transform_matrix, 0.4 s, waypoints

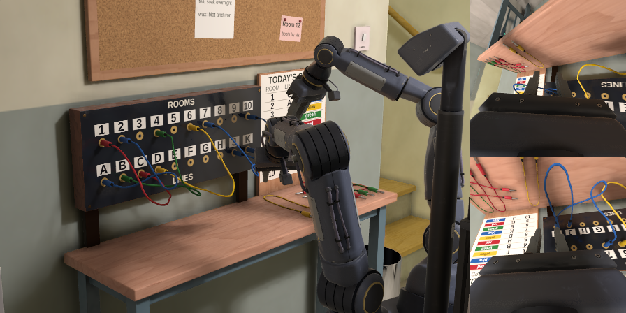R 513 -132 291, 53 -1 -85, 3 100 0, 26. L 437 32 163, 55 -47 -70, 63 77 -2, 33. Base. Camera -694 1277 630, 70 -68 -24, -70 -72 0
right matrix: -0.845 0.032 0.534 0.513 0.029 0.999 -0.014 -0.132 -0.534 0.004 -0.845 0.291; gripper: 0.026
left matrix: -0.550 0.632 0.546 0.437 0.426 0.775 -0.467 0.032 -0.718 -0.024 -0.695 0.163; gripper: 0.033
base: 0.000 0.000 0.000

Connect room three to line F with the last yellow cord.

right matrix: -0.903 0.056 0.427 0.462 0.054 0.998 -0.018 -0.139 -0.427 0.006 -0.904 0.226
left matrix: -0.386 0.837 0.388 0.434 0.559 0.547 -0.623 0.015 -0.733 -0.023 -0.679 0.135
base: 0.000 -0.001 0.000
